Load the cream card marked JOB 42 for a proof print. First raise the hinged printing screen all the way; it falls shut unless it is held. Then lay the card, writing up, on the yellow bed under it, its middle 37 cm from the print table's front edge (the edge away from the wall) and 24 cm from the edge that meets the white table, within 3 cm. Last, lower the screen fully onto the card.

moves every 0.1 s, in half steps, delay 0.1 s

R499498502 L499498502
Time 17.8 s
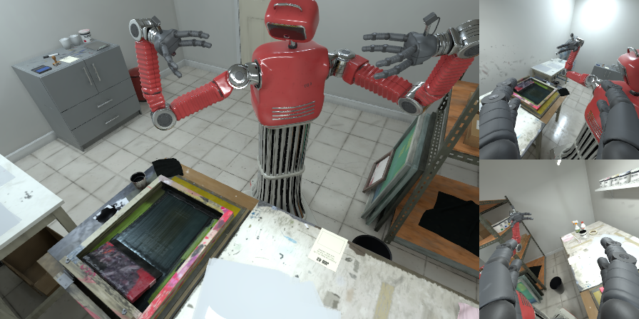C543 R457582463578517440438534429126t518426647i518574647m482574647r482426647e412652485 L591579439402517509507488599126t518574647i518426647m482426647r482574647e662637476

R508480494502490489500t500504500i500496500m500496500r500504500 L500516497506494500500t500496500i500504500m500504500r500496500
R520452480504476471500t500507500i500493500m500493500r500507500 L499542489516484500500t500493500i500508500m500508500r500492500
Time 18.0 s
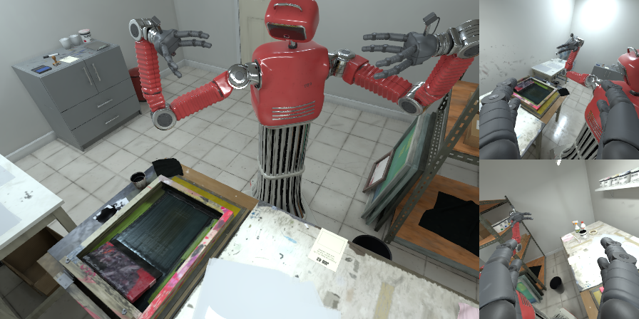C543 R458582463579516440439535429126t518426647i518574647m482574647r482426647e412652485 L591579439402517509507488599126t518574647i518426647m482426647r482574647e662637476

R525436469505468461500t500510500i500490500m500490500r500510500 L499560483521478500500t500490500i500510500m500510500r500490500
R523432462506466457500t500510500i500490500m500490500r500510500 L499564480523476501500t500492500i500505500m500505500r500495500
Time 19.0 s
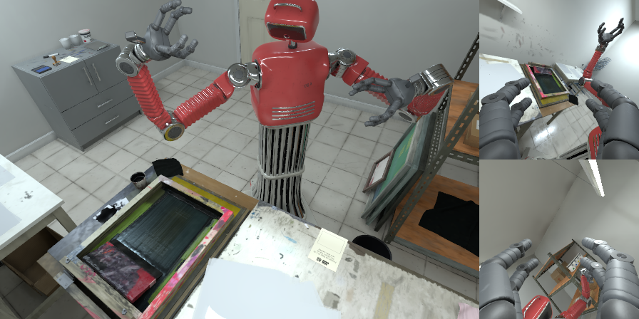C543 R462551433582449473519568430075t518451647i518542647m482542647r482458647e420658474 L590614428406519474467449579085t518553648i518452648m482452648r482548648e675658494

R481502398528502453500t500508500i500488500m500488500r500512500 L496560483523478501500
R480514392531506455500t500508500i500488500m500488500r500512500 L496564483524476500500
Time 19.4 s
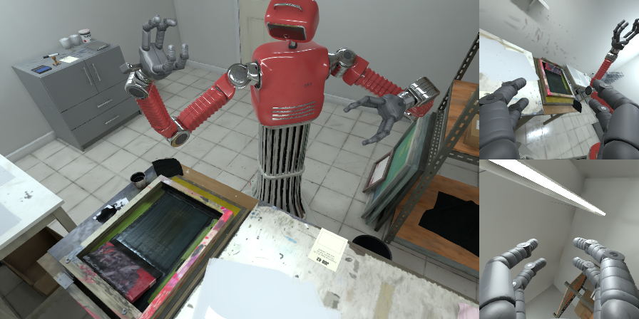C543 R457552409560432458542572445052t518461647i518529647m482529647r482471647e424664472 L589629423411525461455436562105t518560647i518440647m482440647r482560647e678662500

R488554402532514467500t500511500i500489500m500489500r500511500 L496560483521478500500
R491564407534516471500t500511499i500494499m500494499r500506499 L496562483523478501500
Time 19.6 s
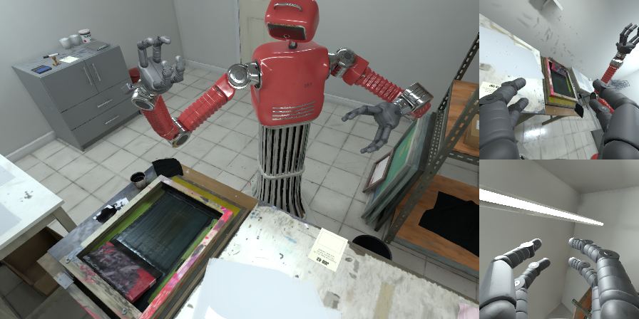C543 R456558397549431447550572452039t518467647i518522647m482522647r482478647e424666474 L589636421415528455450431552105t518560647i518440647m482440647r482560647e679663503

R496572414534516474500t500511499i500496499m500496499r500505499 L495562482523476501500
R498580421534516477500t500511500 L495560482524476500500
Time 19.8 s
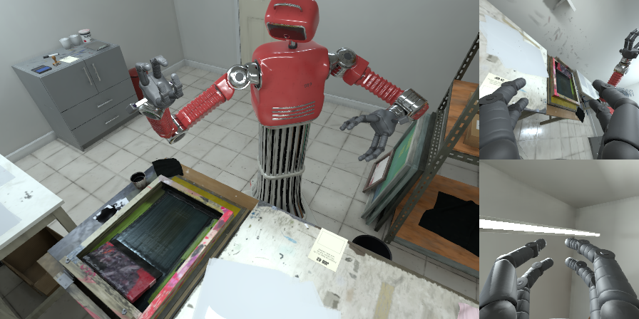C543 R455566386538434436555572458027t518474647i518517647m482517647r482483647e421665478 L589643418419532451446426541105t518560647i518439647m482440647r482560647e679664504

R501586429534516479500t500503499i500493498m500493498r500507498e441398555 L497560482523476499500
R504596435536516483500t500513495i500476490m500476490r500523490e462402531 L497562482521476500500
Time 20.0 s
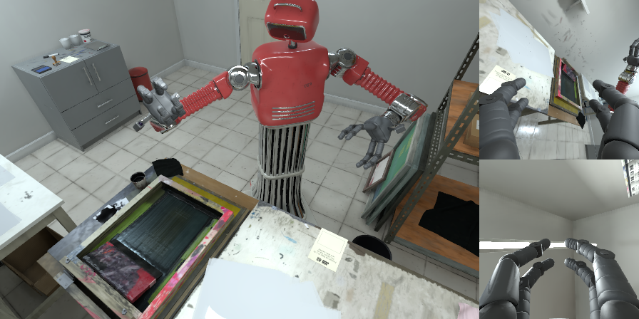C543 R454575377529439426559572464020t518481647i518516646m482516646r482484646e414657485 L588650416424536447443423530105t518560647i518439647m482439647r482561647e679665505

R503602445536516486500t500502500i500500501m500500501r500499500e482432511 L496562480523476501500
R504606453535518488500t500504500i500498500m500498500r500502500e493466502 L494562479523476501500
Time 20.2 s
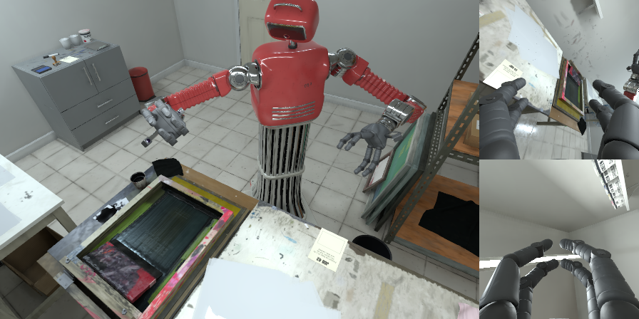C543 R455587370521448417561573470002t518486644i518504642m482506643r482494643e410647488 L588658414428540443441421518105t518560647i518439647m482439647r482561647e679666505

R509610463535518491500t500497503i500513505m500509504r500491504 L496562480523476499500
R514610472535516493500m500506502r500494502 L496560480523476499500
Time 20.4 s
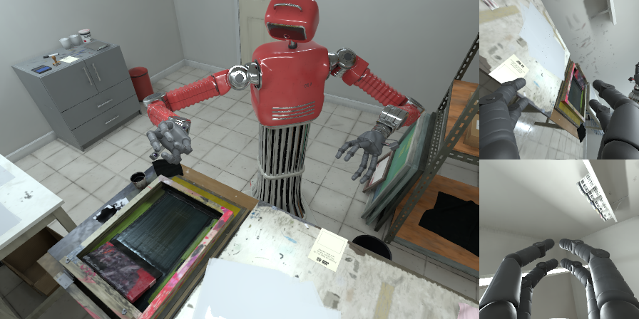C543 R455599365513459410563574475007t518486645i518508645m482509645r482491644e409643488 L587665411434545441440420505105t518560647i518439647m482439647r482561647e677668504

R516610482537516495500 L496560480523476501500
R519614490537514498500 L496562480523476501500
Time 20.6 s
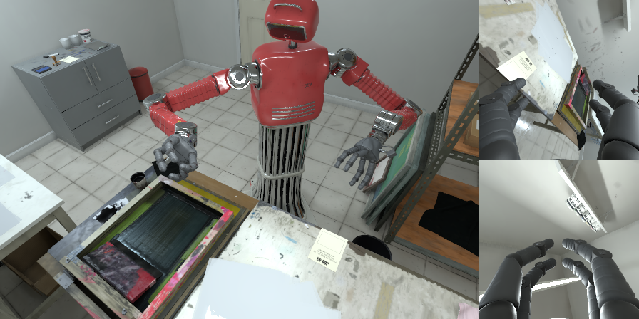C543 R457612362507471405563575481014t518485647i518514646m482514647r482486646e410643487 L587672409439551439440420493105t518560647i518439647m482439647r482561647e675670502

R521616500535514499500i500501500 L496562480523476501500
R520614510535514499500 L496562480521476500500
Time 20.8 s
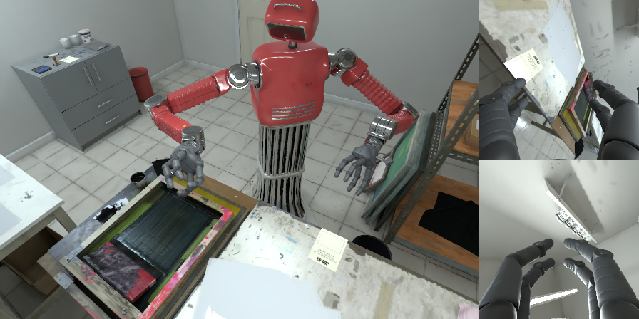C543 R459626361501484401563577488015t518484647i518515647m482515647r482485646e410645486 L587679406444556439442421481105t518560647i518439647m482439647r482561647e672673501

R520610520536514502500 L496560480521476500500
R522612527536514505500 L496560480524476500500
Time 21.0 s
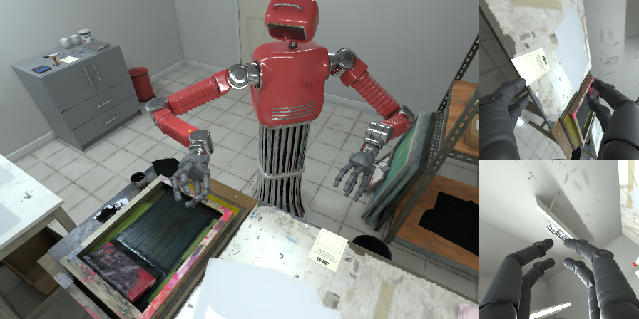C543 R461639362495498400562578495016t518484647i518516647m482515647r482485646e411647485 L587687404450561439445423469105t518560647i518439647m482439647r482561647e669676499

R522608535534512506500 L496560480521478500500
R523604544534510506500 L496560480518480500500
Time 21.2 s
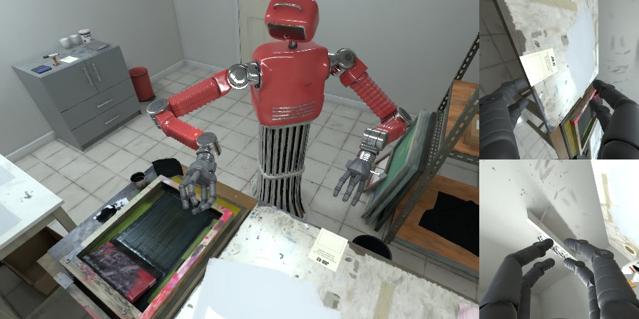C543 R463652365490511401560580503016t518484647i518516647m482515647r482485646e412649484 L586694401455566440448426457105t518560647i518439647m482439647r482561647e665678497

R520598553533510508500 L495558482518482500500
R520598562535510512500 L493560483517482499500
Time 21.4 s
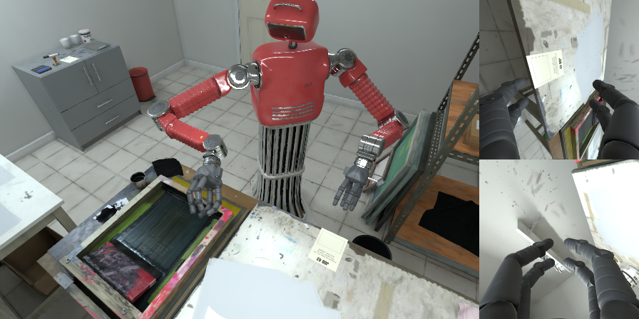C543 R465664371486523404559580511016t518484647i518516647m482515647r482485646e413651483 L586701399459570442452429448105t518560647i518439647m482439647r482561647e662680495

R517592568535510512500 L493558483513486501500
R518586574535508512500 L493556483510490501500
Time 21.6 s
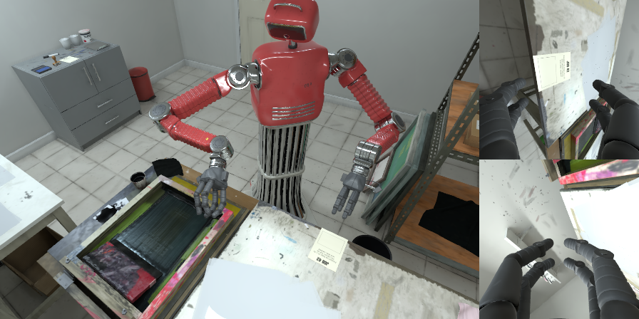C543 R467676378481535408555581520016t518484647i518516647m482515647r482485646e414653483 L585708397463574444455433441105t518560647i518439647m482439647r482561647e658682493

R517578581533506513500 L493554483506492500500
R514574590534506516500 L492554485504494498500
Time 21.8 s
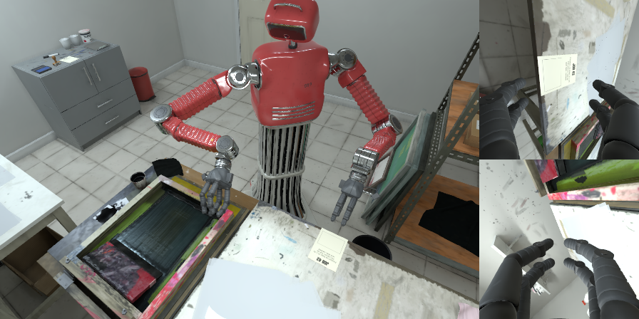C543 R469685387477545414552581528016t518484647i518516647m482515647r482485646e414656483 L585715395464576445458435437105t518560647i518439647m482439647r482561647e655684493

R513568594532506518500 L492552488
R511560597531504516500 L491550489
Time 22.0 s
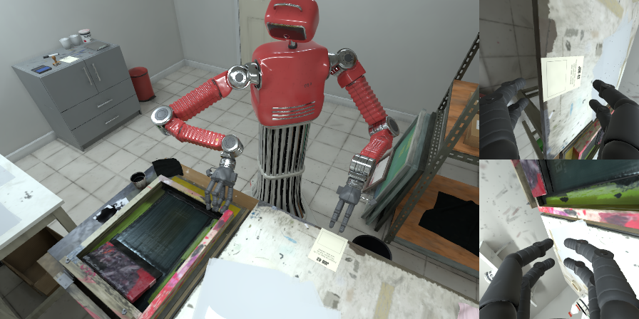C543 R470694397472554421547580538016t518484647i518516647m482515647r482485646e415658483 L584721393466577446459436435105t518560647i518439647m482439647r482561647e652686492

R509554596529502515500 L491548489
R510552591527502515500 L492548491
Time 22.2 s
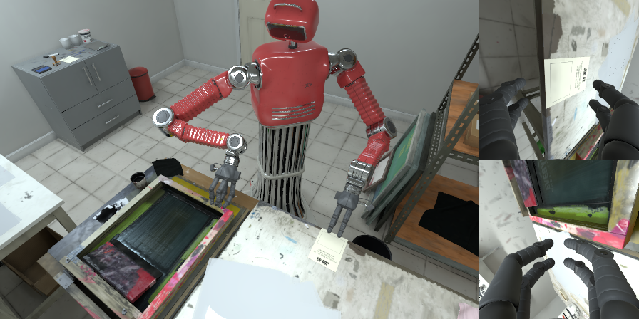C543 R471701408468561428543578546016t518484647i518516647m482515647r482485646e415660484 L583727392466577446458436436105t518560647i518439647m482439647r482561647e650687492

R512552577521502513500 L492546491
R513550564516502509500 L495542490
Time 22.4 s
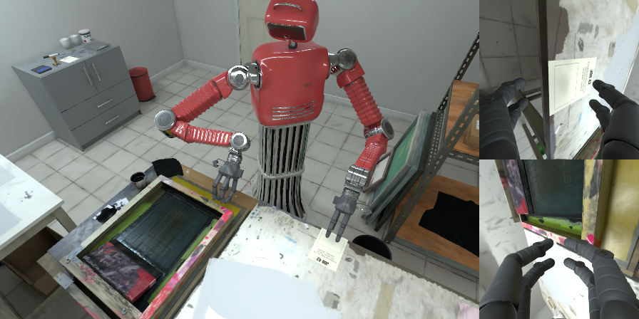C543 R472707418464565434539575553016t518484647i518516647m482515647r482485646e416663484 L582733391466577446458436436105t518560647i518439647m482439647r482561647e647689492

R515550550510502506500 L495530493
R515550537 L497516497
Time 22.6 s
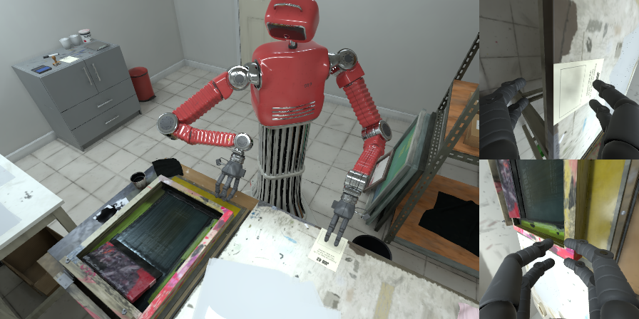C543 R474713424461568437537574557016t518484647i518516647m482515647r482485646e418666485 L582738390466577446458436435105t518560647i518439647m482439647r482561647e645690492

R513540525 L500504500
R509522514501500498500
